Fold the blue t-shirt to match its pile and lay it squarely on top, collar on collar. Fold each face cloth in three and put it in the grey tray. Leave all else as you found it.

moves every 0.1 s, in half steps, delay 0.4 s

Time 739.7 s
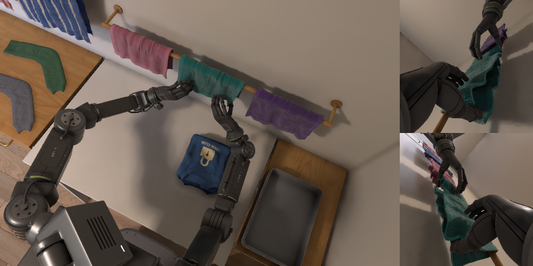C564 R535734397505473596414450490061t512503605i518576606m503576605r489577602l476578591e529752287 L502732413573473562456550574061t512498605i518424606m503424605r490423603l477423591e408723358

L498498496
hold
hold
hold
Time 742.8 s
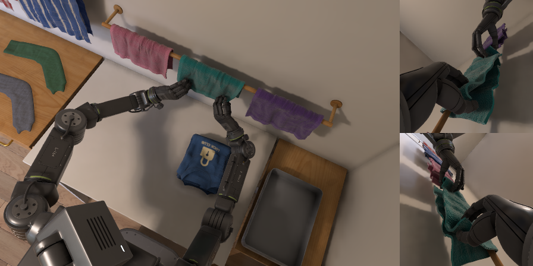C564 R536734397505473596414450490021t513524604i518556605m503560605r490557602l477559592e529752287 L502732413573473562456550574026t513482605i518443606m503443605r490443602l477424591e408723358

R504500496m500496501r500495500 L499500499t500495500
R503500497m500495500r500495500l500495500 L496500499t500495500i500505500m500505500r500505500
R503500497m500495500r500495500l500494500 Lt500495500i500507500m500506500r500505500
R501500496m500494499r500495500l500494500 L496500499t500494500i500507500m500506500r500505500
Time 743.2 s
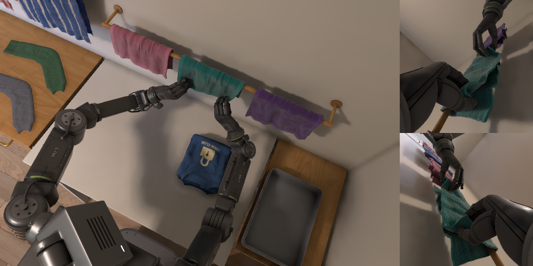C564 R536735397505473596414450490015t513527603i518555605m503555605r490552602l477554592e529752287 L501733413573473562456550574013t513475605i518449606m503449605r490448602l477424591e408724358

Rm500495500r500495500l501494500 Lt500494499i500507498m500506499r500506500
Rm500495500r500495500l501494500 Lt500493500i500507498m500506500r500506500
Rm500495500r500495500 Lt500490497i499507498m501503499r500505500l500501500
Rm500495500r500496500 Lt502476490i498514494m501507496l500502501
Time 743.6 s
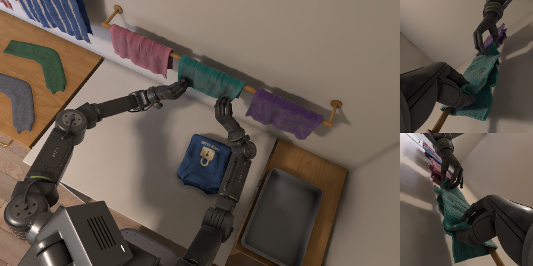C564 R537735397505473596414450490016t513524604i518556605m503549605r489546602l476547592e529751287 L501733414574473562456550574002t513470605i518455606m503455606r490454602l477424591e408724357

Rm500495500 Lt504464482i496520490m501510494l500503501
Rt501513497i499494498m501498498r500504500l500505500 Lt506462480i498522489m501511494
Rt502525491i499487496m501495496r500504500 Ll500501500
Rt504531486i499483494m501493495l500504500
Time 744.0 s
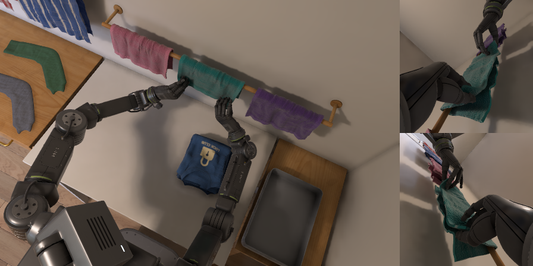C564 R537735396505473596414450490013t513524604i518556605m503542605r489540602l477540592e529751287 L501733414573473562456550574000t512470606i518457606m503458606r490460603l477425591e408724357

Rl500501500 Li497521489
Rr500499500l500499500
Ri500488496m501490495r500498500l500498500 Ll500501500
Rt503523488l500498500
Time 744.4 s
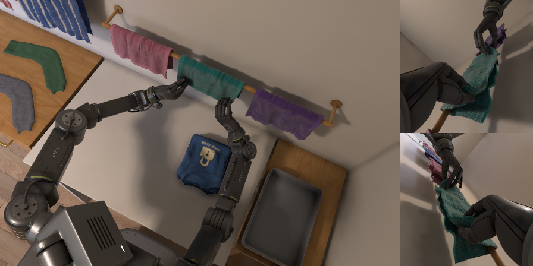C564 R537735396505473596414450490000t514532602i517550603m504541605r489542602l477543592e529751287 L501733414573473562456550574000t512468606i518458606m505459606r490461603l477428592e409724357

R498498496500498503500m501489495r500498500 L498498496497500500500
R497496492499496507500i499488495l500498500 L496498493493504496500
R495496487499492513500t502523487i499486494r500498500 L493498487489508495500l500501500
R494496483497490514500t502523487m501489494 L491496486486510492500
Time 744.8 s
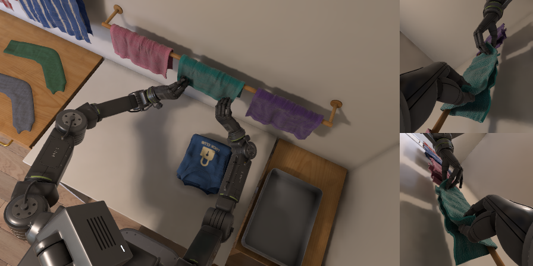C564 R537735396505473596414450490000t514535602i518548603m504541605r489541603l477543592e529751287 L501733414573473562456550574000t512468606i518458606m505459606r490461603l477428592e409724357

R494494483498490517500l500499500 L493496485486510492500
R494494483498490517500t502524487 L491494486486510492500
R494494486498490517500 L493496485486510492500
R494494486497490514500 L493494485486510492500
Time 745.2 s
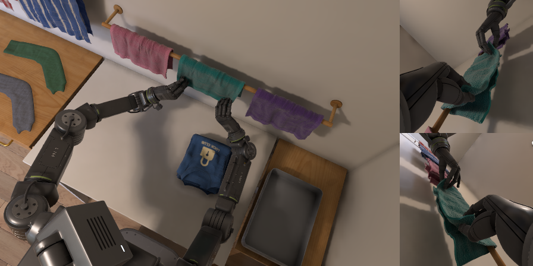C564 R537735395503474597417445488000t515536602i518548604m503539606r489539603l477541592e529752287 L500733413575474561459554573000t512468606i518458606m505459606r490461603l477429592e408724357

R494492486497492514500 L493494487487508493500
R494492483497492514500i497485494 L493494487487508493500
R494492483498492517500 L491494486487508493500
R494492483499490516500 L493494485487510493500
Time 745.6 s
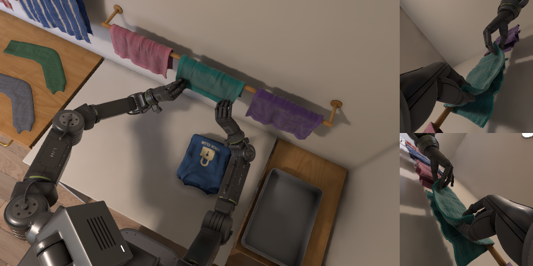C564 R536734393500476597424437484000t515537602i519549604m503539606r489539603l477540592e529754285 L499733411577476559466563570000t512468606i518458606m505459606r490461603l477429592e406725357

R494492486499490516500i501484494 L493494485487510493500
R494492486497492514500 L493494487487510493500
R494492486497492514500i500484493 L493494487487508493500
R495492485497492514500t501524486 L493492487487508493500
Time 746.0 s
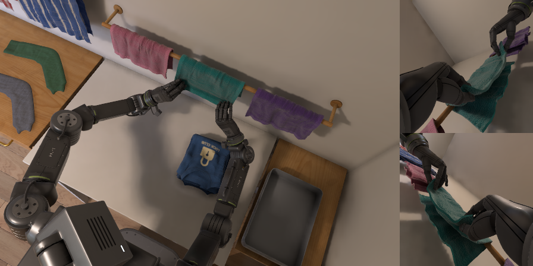C564 R535733391497478597431430482000t514537602i516549605m503538605r489539603l477540592e529756283 L498732409579477557472570566000t512468606i518458606m505459606r490461603l477429592e404725357

R495492485497492514500 L494492486487508493500
R494492486497492514500t502523487i498484493 L494492486487508493500
R494492486499492513500 L494492486487508493500
R494492486499492513500 L493492487487508493500
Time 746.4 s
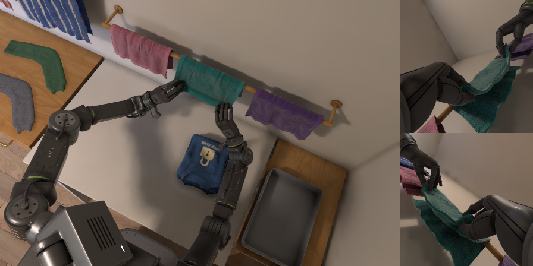C564 R534732389493479598438424480000t515538602i519548605m503538605r489539603l477540592e528757282 L497731407581479554478576562000t511468606i518458606m505459606r490461603l477429592e403725357

R494492486499492513500 L493492487489508495500
R494490486497492514500 L493492487489508495500
R494492486497492514500 L493492487489508495500t506464480
R495490485499492513500 L494492486487508493500
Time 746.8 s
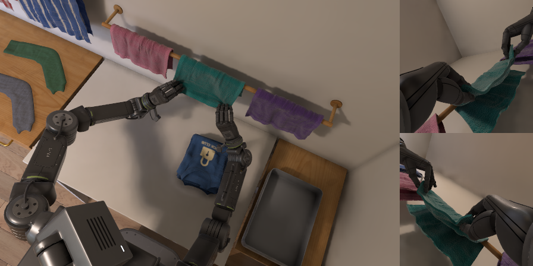C564 R533731387490480597446419478000t513539602i515548605m503538605r489539603l477540592e527759280 L496730405583480552484581556000t511467606i518458606m505459606r490461603l477429592e401725357

R495492485499492513500 L494492486487508493500
R495490487499492513500 L494492486490508493500
R495492487497492514500 L493492487490508493500
R495490487497492514500 L493492487489508495500
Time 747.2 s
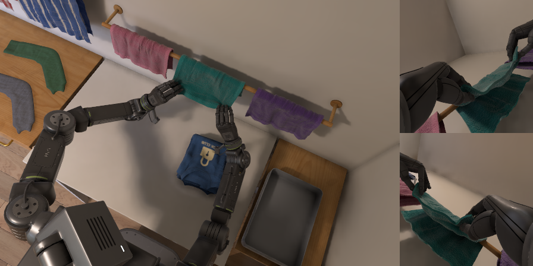C564 R532730385488480597453415477000t513539602i515548605m503538605r489539603l477540592e527760278 L495730403584481550489585552000t511467606i518458606m505459606r490461603l477429592e399725357

R494490486497492511500 L493492487489508495500
R494490486497494511500 L494492486489508495500
R494492486499494513500 L495492487489506495500
R495492487499494513500 L494492489489506495500
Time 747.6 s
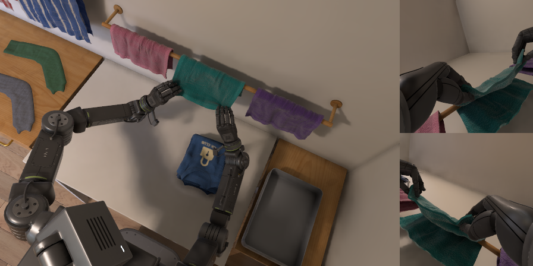C564 R531729383484481597462411476000t513539602i515548605m503538606r489539603l477540592e526762277 L494728401586481547496589545000t511467605i518458606m505459606r490461603l477429592e398726357

R495490487499492513500 L494492489490506493500
R495490487497492511500 L493490487490508493500
R494490486499492513500 L494490486490508493500
R494490486499492513500e489508497 L494490486489508495500
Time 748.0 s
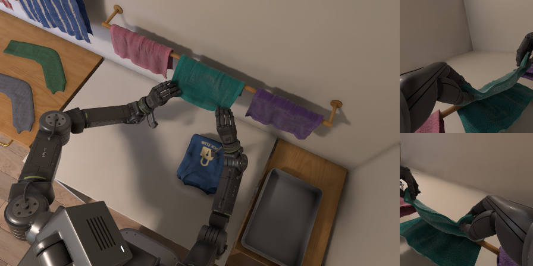C564 R530728381482481596469408476000t513539602i515548605m503538606r489539603l477540592e526763275 L493727399588481545500592539000t511467605i518458606m505459606r490461603l477429592e396726357

R494492486499492513500e489508497 L493492487489508495500
R495490487497494511500e490506496 L493492487489508495500
R495492487497494511500e494504494 L494492489489506495500
R495492487499494513500 L495492487490506493500
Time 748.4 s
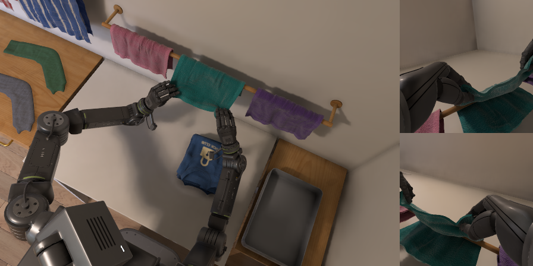C564 R529726379479481596477406476000t513539602i515548605m503538606r489539603l477540592e525764274 L492726398589481542505594532000t511467605i519458606m504459606r490461603l477429592e394726357

R496494490499494510500 L496494490493504496500
L498496493
R498496496
hold
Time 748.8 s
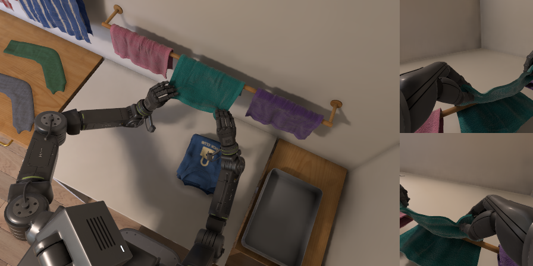C564 R529725377476481595485404477000t513539602i515548605m503538606r489539603l477540592e524766272 L491725396590481539510596525000t511467605i519458606m504459606r490461603l477429592e393726356

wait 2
R497496494499500501500 L497494494499500501500
R497492492496500502500 L496490493496500502500
R497490489494500503500 L494488489494500503500
R495488487494502503500 L494488489493500502500
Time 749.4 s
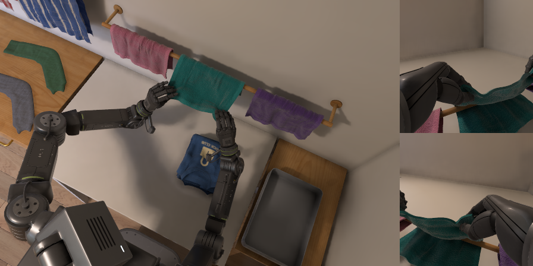C564 R528724376475480595489403477000t513539602i515549605m503538606r489539603l477540592e523766271 L491724395590480539511597523000t511467605i519458606m504459606r490461603l477429592e392726356

R495488487493502504500 L494488489493500504500
R495486487493500504500 L494488489493500504500
R495488487493500504500 L494486489493500504500
R495488487493500502500 L495488487493500502500
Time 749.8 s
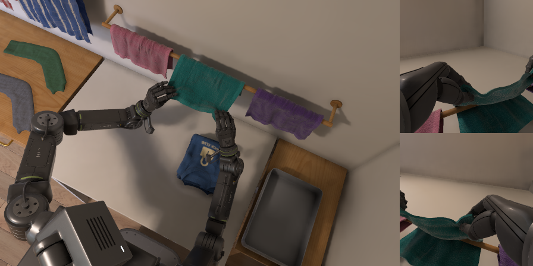C564 R528723376475482595490403479000t513539602i515549605m503538606r489539603l477540592e524767270 L490723394590482539510597521000t511467605i519458606m504459606r490461603l477429592e390725356

R495488487493500502500 L494488489493500502500
R495488487493500504500 L494488489493500504500
R495488487493500504500 L493486487493500504500
R495488487493502504500 L494486489493500504500
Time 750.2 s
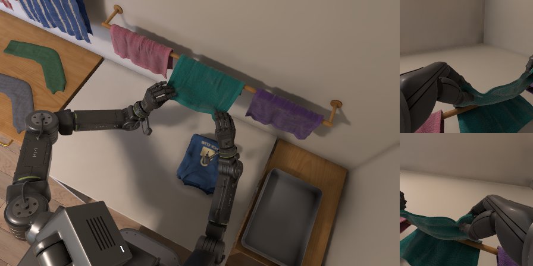C564 R527721374476486596492402484000t513539602i515549605m503538606r489539603l477540592e524768267 L489721393591486540508598516000t511467605i519458606m504459606r490461603l477429592e387724356

R497488489493502504500 L494488489492500503500
R495488487493500504500 L495488487493500504500
R495486487493500504500 L495488487493500504500
R495488487492500503500 L494488489494500503500
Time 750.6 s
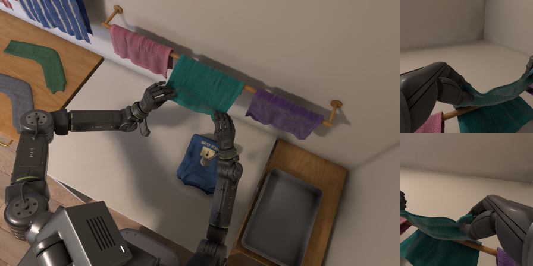C564 R526720372476490597494401488000t513539602i515549605m503538606r489539603l477540592e526768264 L488719391591490541506599512000t511467605i519458606m504459606r490461603l477429592e384723356

R497488489 L494486489493500502500
R497488489494500503500 L494488489492500503500
R497488489493500504500 L494486489492498503500
R495486487493502504500 L494488489493500504500
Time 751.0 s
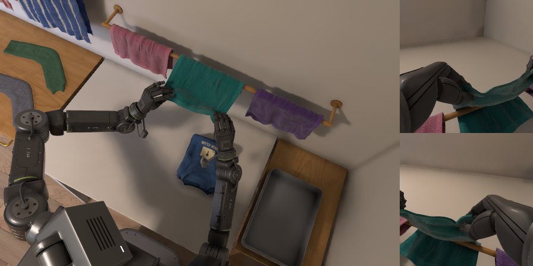C564 R526718370477494597496400492000t513539602i515549605m503538606r489539603l477540592e528769262 L488718389591494541503600507000t511467605i519458606m504459606r490461603l477429592e381721355

R495488487492502503500 L495488487493500504500
R495488487492500503500 L494488489493500504500
R495488487493500504500 L495488487493500504500
R495488487493500504500 L494486489493500504500e490488499
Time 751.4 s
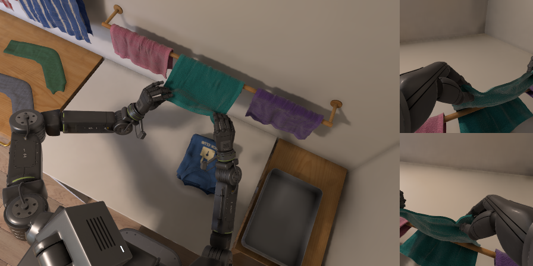C564 R525716369477497597498400497000t513539602i515549605m503538606r489539603l477540592e530768260 L487716388591498542501600503000t511467605i519458606m504459606r490461603l477429592e378720354

R495488487493500504500 L494488489492500503500e490488499
R495486487492500503500 L494488489492500503500e490488499
R497486489492500503500 L494488489492500503500
R494486489493502504500 L495486487493500504500
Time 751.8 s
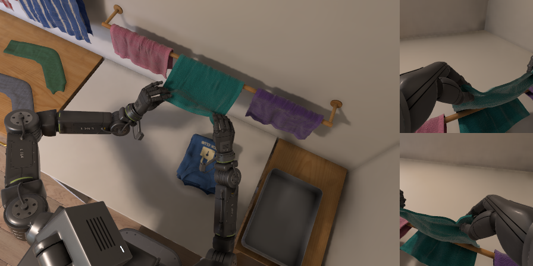C564 R524714367478501597500400501000t513539602i515549605m503539606r489539603l477540592e533767257 L486714386591502542499600498000t511467605i519458606m504459606r490461603l477429592e375719354

R494488489493502504500 L494486489493498504500
R495488487492502506500 L494486489493498504500
R497488489490500504500 L494488489493500504500
R497488489492500503500 L495488487492500503500
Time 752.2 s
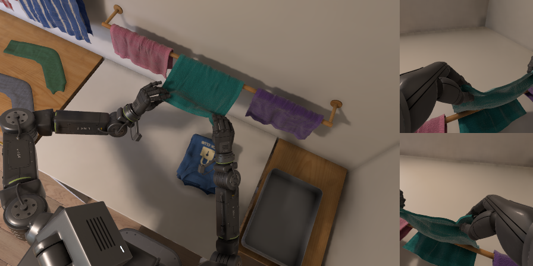C564 R524713366478506597502400507000t513539602i515549605m503539606r489539603l477540592e537766255 L485713385591506542497600493000t511467605i519458606m504459606r490461603l477429592e373717353

R497488489492500503500 L494488489492500503500
R495488487493500504500 L494488489492500503500
R495486487493500504500 L494486489493500504500
R495486487493500504500 L494486489493500504500
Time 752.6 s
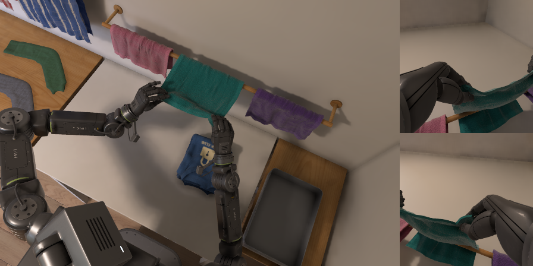C564 R523711364478509597505401511000t513539602i515549605m503539606r489539603l477540592e540764254 L484711384590510542494599489000t511467605i519458606m504459606r490461603l477429592e371715353

R494486489490502504500 L494486489492500506500
R494488489490502504500 L495488487490500504500
R494488489490500504500 L495488487490500504500
R497488489493500504500 L494488489492498503500
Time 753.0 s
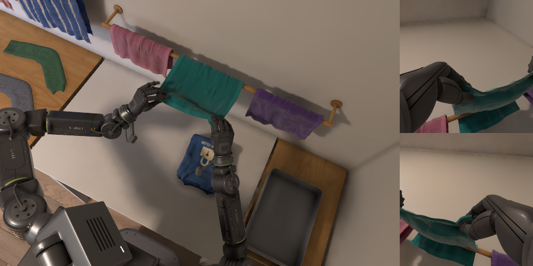C564 R522709362478514597508402516000t513539602i515549605m503539606r489539603l477540592e544761253 L483709382590514541492598484000t511467605i519458606m504459606r490461603l477429592e369714352

R497488489493500504500 L496488490493498504500
R497488489490500504500 L496486490493500504500
R495488487490500504500 L496486490492500506500
R495486487490500504500 L494488489490500504500
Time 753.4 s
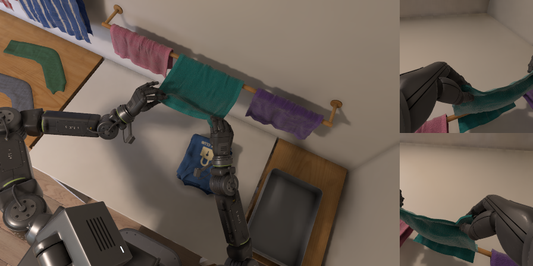C564 R522707361478518596510403521000t513539602i515549605m503539606r489539603l477540592e549758252 L482707380590518541489597479000t511467605i519458606m504459606r490461603l477429592e367712351

R494488489492502503500e523474500 L494488489490500504500
R494486489492502503500 L494488489490500504500
R496488490492502503500 L494488489490500504500
R495488487490500504500 L495488487493500504500
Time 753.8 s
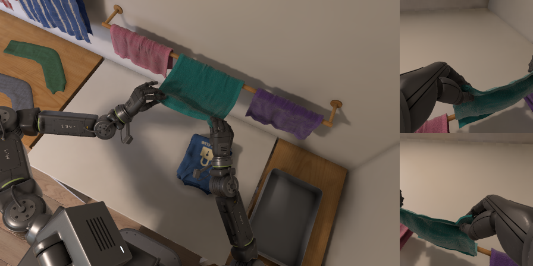C564 R521705359478523595513404527000t513539602i515549605m503539606r489539603l477540592e552754251 L482705379589523540487596474000t511466605i518458606m504459606r490461603l477429592e365710351

R497488489490500504500 L494486489493500504500
R495486487492500503500 L494486489493498504500
R494486489492500503500 L494486489493498504500
R494488489493500504500 L496488490492498506500
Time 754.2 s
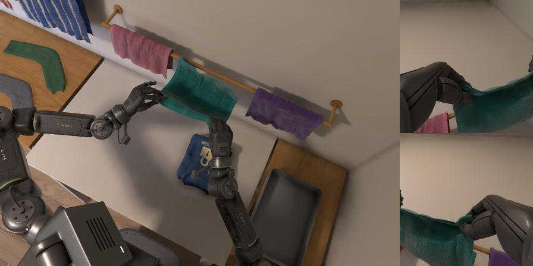C564 R520704358478528594515406531000t513539602i515549605m503539606r489539603l477540592e556750251 L481703377588528538484593468000t511466605i518458606m504459606r490461603l477429592e364708350

R496488490492500506500 L496488490492500506500
R497488489490502504500 L494486489490500504500
R497486489492502503500 L494486489492500503500
R494486489492500503500 L494486489493500504500
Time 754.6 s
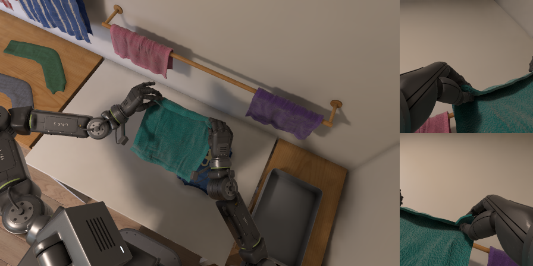C564 R520702356477532592517408536000t513539602i515549605m503539606r489539603l477540592e559746251 L480702376587532538482591464000t511466605i518458606m504459606r490461603l477429592e363705349

R494488489492500503500 L494488489493500504500
R496488490492500503500 L496488490492498506500
R495488487492502503500 L496488490490498504500
R495486487490502504500 L494486489492500506500
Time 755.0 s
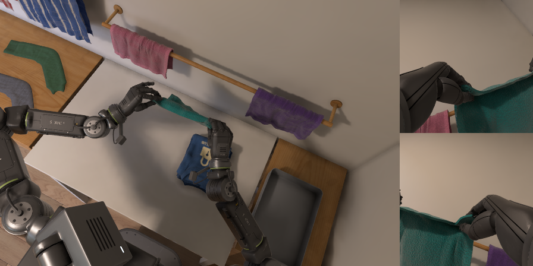C564 R519700354477536590520411541000t513539602i515549605m503539606r489539603l477540592e561743251 L479700374586536536479589459000t511466605i518458606m504459606r490461603l477429592e362703349

R497486489490500504500 L494486489492500506500
R496486490490500504500 L494486489492500506500
R496488490492500503500 L496488490490498504500
R494488489490502504500 L496488490492500503500
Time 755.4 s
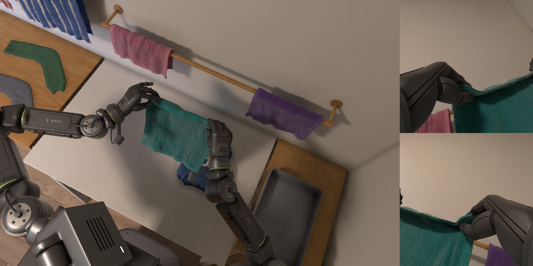C564 R518698353476540589522413545000t513539602i515549605m503539606r489539603l477540592e563739252 L478698373585540535477586455000t511466605i518458606m504459606r490461603l477429592e361700348

R495488487490502504500 L494488489493500504500
R495488487490500504500 L494486489492500506500
R497486489492500503500 L494486489492498506500
R496486490490500504500 L494486489490498504500
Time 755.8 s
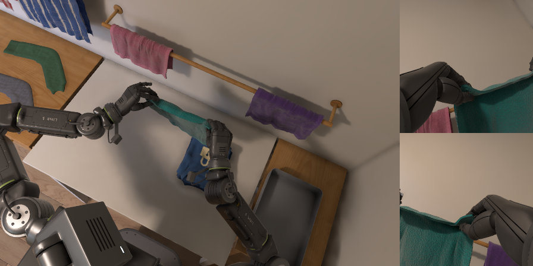C564 R517696351476545586524417550000t513539602i515549605m503539606r489539603l477540592e565736253 L477696371583545533475583450000t511466605i518458606m504458606r490461603l477429592e360697347

R496486490490502504500 L496488490490498504500e496476496
R494488489490500504500 L496488490490500504500
R494488489490500504500 L496488490492500506500
R497488489490500504500 L494486489492500506500
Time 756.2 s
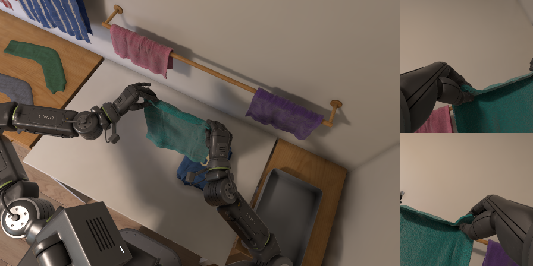C564 R517694350475549583527421555000t513539602i515549605m503539606r489539603l477540592e566733254 L477694370582549530472579446000t511466605i518458606m504458606r490461603l477429592e359695347

R497486489489502503500 L494486489490498507500
R497488489489502503500 L494486489489498506500
R494486489489502503500 L496488490489500506500
R494488489490500504500e506476508 L494488492492500506500
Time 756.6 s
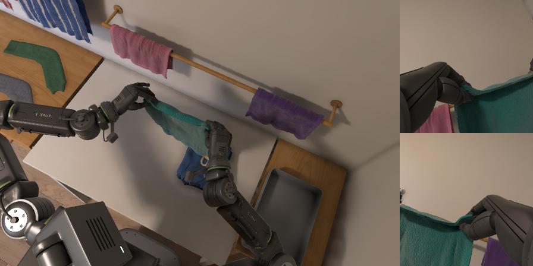C564 R516693348474553581529424559000t513539602i515549605m503539606r489539603l477540592e567730256 L476693368580553528471576442000t511466605i518458605m504458606r490461603l477429592e359691346

R496486490490500504500 L494486492492500506500
R497486489490500504500 L494486489492498506500
R497486489490502504500 L494486489489498506500
R496488490489502506500 L494488489489500506500
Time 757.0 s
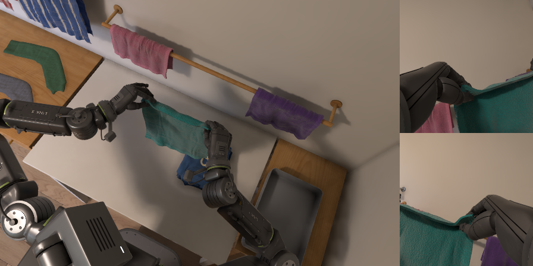C564 R515691347473558577531429564000t513539602i514549605m503539606r489539603l477540592e568726258 L475691367578558525468570436000t511466605i518458605m504458606r490461603l477429592e358688345

R496488490487500505500e504472507 L496488490489500506500
R496488490487500505500e506468506 L496488490490500507500
R497486489487500505500e507464501 L496486490490498507500
R497488489490502504500e504470504 L496488490492500506500
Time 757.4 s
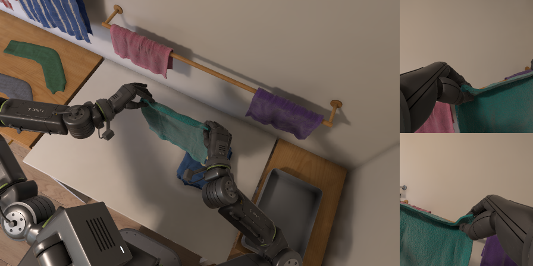C564 R515689345472561574533434568000t513539602i514549605m503539606r489539603l477540592e569722259 L474689365575562522466565432000t511466605i518458605m504458606r490461603l477429592e358685344

R497490492e503480503 L496490493494500503500
Re501490501
hold
hold
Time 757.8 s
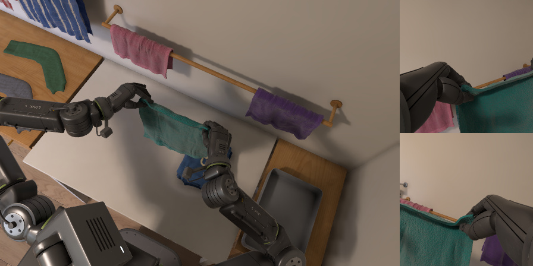C564 R514687344470566569535441572000t514539602i514549605m503539606r489539603l477540592e569717260 L474687364573566518464559428000t511466605i518458605m504458606r490461603l477429592e358683343

hold
hold
hold
hold
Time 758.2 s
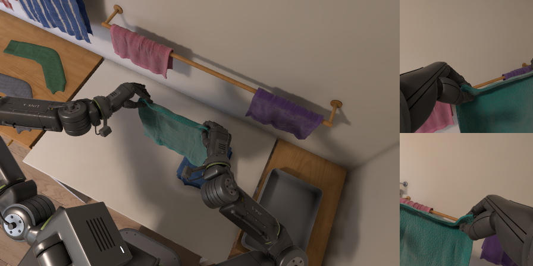C564 R514686343470567568536442573000t514539602i514549605m503539606r489539603l477540592e570715261 L473686363572567517463558427000t511466605i518458605m504458606r490461603l477429592e358682343

R473504499496500502500e496478516 L473506499494498503500
R446512501490500504500e494462533 L445512500492498506500
R424518502487500505500e490446545 L424518502487498507500
R418520502485500505500e485438550 L418520502487500507500
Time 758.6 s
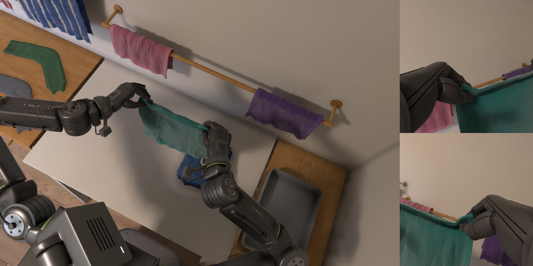C564 R514686343470567568536442573000t514539602i514549605m503539606r489539603l477540592e570714261 L473686363572567517463558427000t511466605i518458605m504458606r490461603l477429592e358682343

R424520502485502505500 L422522503487500507500
R429522501485502505500 L426522502487500510500
R434524500485500505500e478432540 L434524500487498510500
R436526500486500503500e479420530 L436524500487498510500
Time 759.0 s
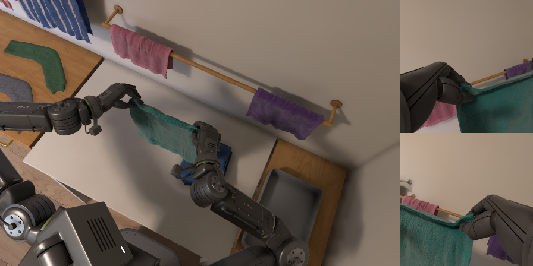C564 R505689344468569564537447576000t514539602i514549605m503539606r489539603l477540592e569709265 L464689364570570514463553424000t511466605i518458605m504458606r490461603l477429592e352685339

R439526500486500503500e478420526 L438526498489498509500
R441526498485500505500e470432532 L441528498489500509500
R446528498486502506500e468442530 L445528500489500509500
R450530500486502506500e468452530 L449530501487500510500
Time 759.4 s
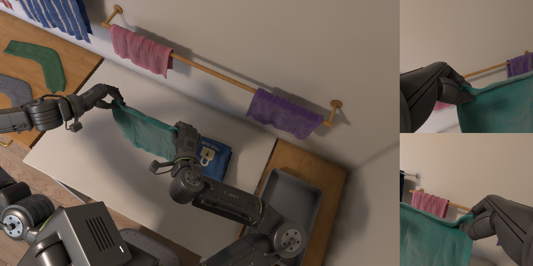C564 R492693344467574558539455580000t514539602i514549605m503539606r489539603l477540592e565700274 L452693364567574509461545420000t511466605i518458605m504458606r490461603l477429592e342692330

R455530498486500506500e469460526 L455530498486498509500
R459530497485500505500e469460523 L459530497486498509500
R463530495485500505500e471462519 L463532498487498510500
R467532496486500503500e473464516 L467532496489500509500
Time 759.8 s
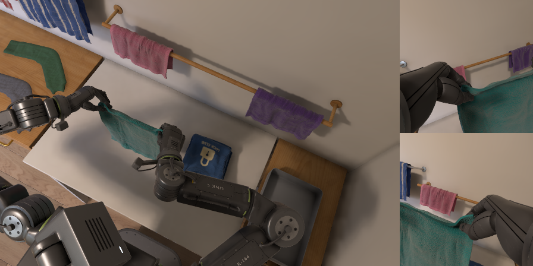C564 R483697344465577553540462583000t514539602i514549605m503539606r489539603l477540592e560687279 L442697364564577505459539417000t511466605i518458605m504458606r490461603l477429592e337699323

R473534496489500503500e475466512 L470534496490500507500
R476536496492500503500e476468510 L473536496493500507500
R477540495492502503500e475470512 L476538496494500506500
R477542492493500502500e473472513 L477542495494500506500
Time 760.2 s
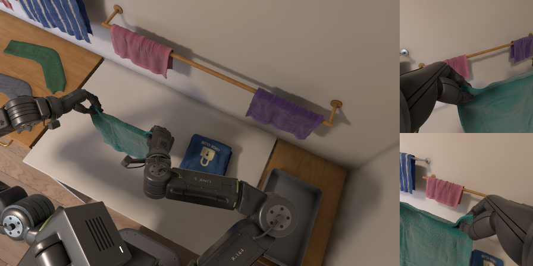C564 R474704344463581545542471586000t514539602i514549605m503539606r489539603l477540592e555680284 L434704364559581498458529414000t511466605i518458605m504458606r490461603l477429592e334704318

R479544493493500502500e473474513 L479544493494498506500
R479546493493500502500e472476515 L479546493494498506500
R481548493493500502500e469478515 L480546495494500506500
R484548493492500500500e469478515 L483548495494500506500
